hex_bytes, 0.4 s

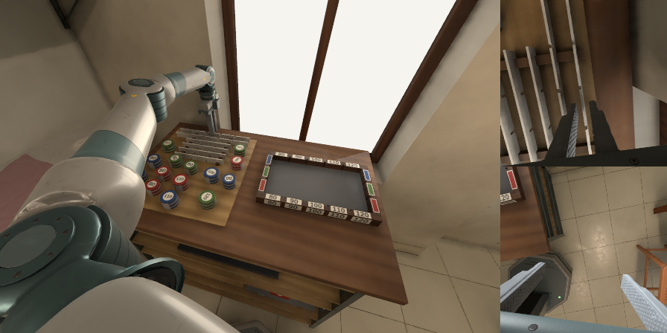R 517 294 67, 0 100 0, 82 0 -57, 128. L -182 530 811, 1 100 0, 23 0 97, 20. Base. Head 35 43. Camera 578, 0 69 72, 100 0 0

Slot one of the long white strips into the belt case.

8048008028008008000007FF805878800800800D7F800800800800800
